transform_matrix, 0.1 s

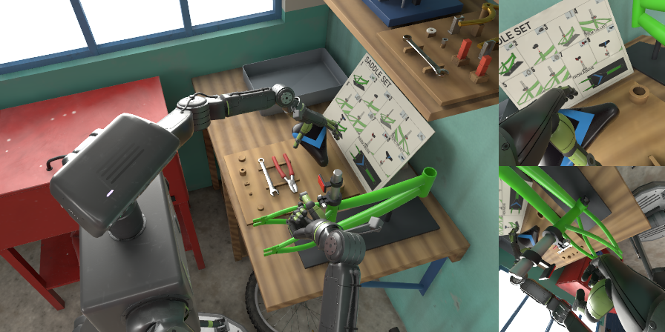R 399 106 1063, -15 98 10, -5 9 -99, 8, tips 17 31 106, 18 63 108, 7 43 74, -10 40 66, -22 39 59. L 599 445 863, 0 -26 -97, -100 5 -1, 96, tips 15 27 114, 21 -121 114, 4 -121 116, -13 -122 112, -28 -117 93. Base. Camera 153 -462 1898, 14 64 -75, 96 -28 -5
right matrix: 0.988 -0.050 -0.149 0.399 0.153 0.093 0.984 0.106 -0.035 -0.994 0.100 1.063; gripper: 0.008; thumb: 0.017 0.031 0.106; index: 0.018 0.063 0.108; middle: 0.007 0.043 0.074; ring: -0.010 0.040 0.066; little: -0.022 0.039 0.059
left matrix: -0.046 -0.999 -0.004 0.599 -0.965 0.046 -0.257 0.445 0.257 -0.008 -0.966 0.863; gripper: 0.096; thumb: 0.015 0.027 0.114; index: 0.021 -0.121 0.114; middle: 0.004 -0.121 0.116; ring: -0.013 -0.122 0.112; little: -0.028 -0.117 0.093
base: 0.000 0.000 0.000

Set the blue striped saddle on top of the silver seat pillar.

right thumb: 0.017 0.031 0.107; middle: 0.007 0.043 0.075; little: -0.021 0.040 0.059
left matrix: -0.046 -0.999 -0.004 0.600 -0.965 0.045 -0.257 0.444 0.257 -0.008 -0.966 0.854; middle: 0.004 -0.122 0.116; little: -0.028 -0.118 0.092
